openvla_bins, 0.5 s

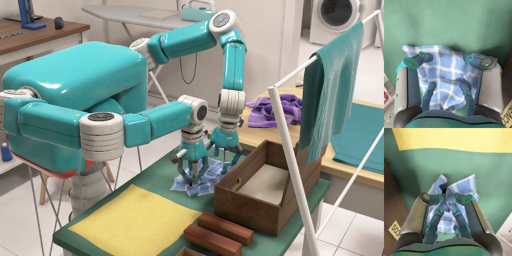R 4 141 1304, 2 89 46, -20 -44 87, 8, tips 0 -12 121, 8 0 120, 0 9 120, -8 0 120. L 86 105 1405, -12 84 53, 98 1 22, 76, tips 0 45 123, 44 0 123, 0 -45 123, -45 0 123. Base. Camera 737, -1 -90 -44

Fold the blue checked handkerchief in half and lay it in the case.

128 134 129 128 128 128 0 128 128 128 128 128 128 128 128 128 128 128 128 123 129 130 108 147 110 155 128 128 128 128 128 128 128 128 128 128 128 128 128 128 128
